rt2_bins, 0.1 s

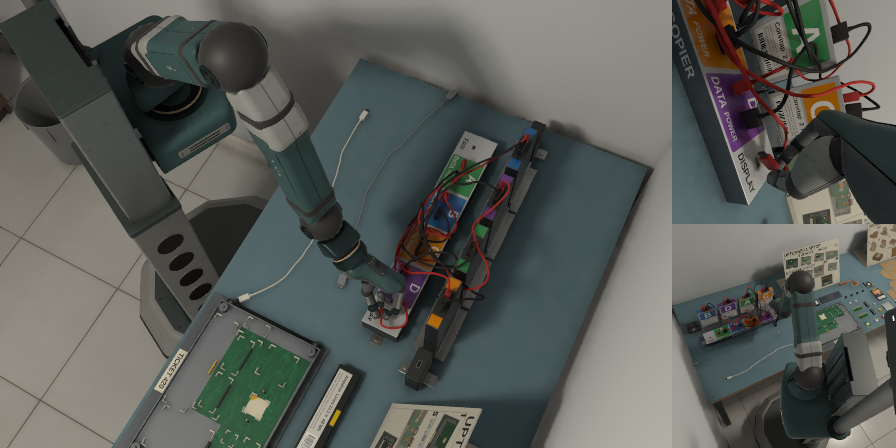R 152 -542 64, -33 -36 -88, 66 -75 6, 0, tips 15 36 124, 17 52 125, 7 44 66. Base. Camera -121 -951 1431, 20 40 -89, 82 -57 -7

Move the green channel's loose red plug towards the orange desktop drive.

0 127 129 129 131 124 124 255 128 128 128 128 128 128 128 128 128 128 128 128
